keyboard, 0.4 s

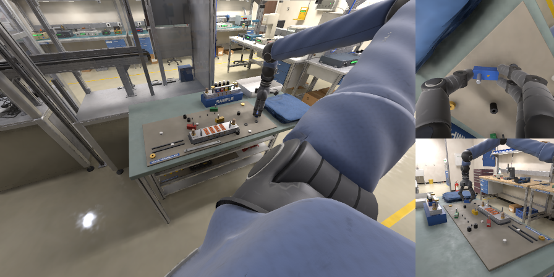R 337 537 814, 1 100 0, -39 0 -92, 49, tips 0 -35 176, 15 36 178, -15 37 178. Base. Head -48 44. Camera 586, 0 70 72, 100 0 0

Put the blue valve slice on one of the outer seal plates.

> a44 r45 s25 q5 x15
